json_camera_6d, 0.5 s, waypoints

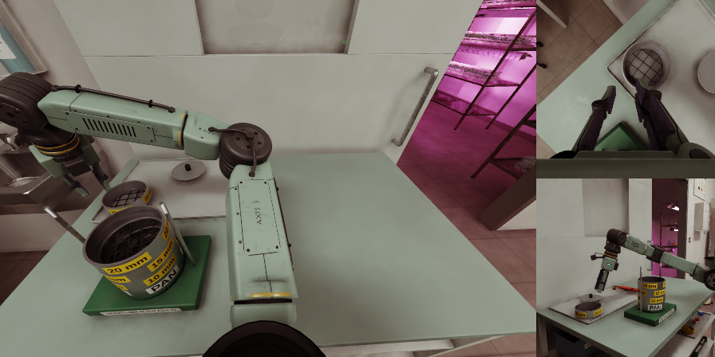R -459 19 499, -27 59 77, 63 -50 60, 32. Base. Head -3 40. Camera 488, 0 -77 -64
{"arm": {"position": [-0.459, 0.019, 0.499], "rotation": [-0.731, -0.640, 0.238, 0.629, -0.496, 0.598], "gripper": 0.032}, "base": [0.000, 0.000, 0.000], "head": [-0.050, 0.699]}

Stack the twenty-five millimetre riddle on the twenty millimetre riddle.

{"arm": {"position": [-0.512, 0.034, 0.556], "rotation": [-0.711, -0.661, 0.242, 0.651, -0.487, 0.582], "gripper": 0.032}, "base": [0.000, 0.000, 0.000], "head": [-0.052, 0.698]}
